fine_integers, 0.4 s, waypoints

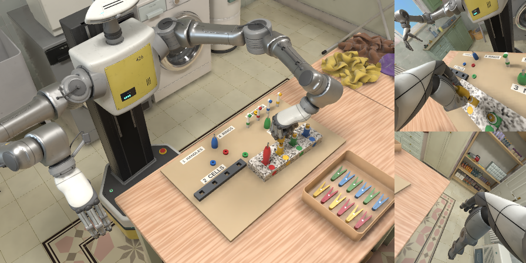R 554 -454 248, 0 0 -100, 99 -17 0, 104, tips 9 -10 133, 25 112 135, 7 113 135, -11 113 131. L 706 185 139, -2 -3 -100, 57 82 -3, 11, tips 15 -31 134, 16 -68 135, 7 -48 68, -11 -46 60. Base. Camera 1128 -572 1076, -51 45 -73, 70 71 -6
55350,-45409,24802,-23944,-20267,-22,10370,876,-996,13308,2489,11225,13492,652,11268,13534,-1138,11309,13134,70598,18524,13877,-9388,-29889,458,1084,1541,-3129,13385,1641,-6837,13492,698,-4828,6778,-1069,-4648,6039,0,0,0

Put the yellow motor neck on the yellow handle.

55287,-45361,24889,-23945,-20272,-31,10370,876,-993,13308,2491,11221,13493,655,11266,13535,-1140,11305,13136,71006,18709,13120,-9389,-29934,301,0,1627,-4392,13041,1882,-5620,13123,695,-4835,6781,-1067,-4631,6045,-3,5,0
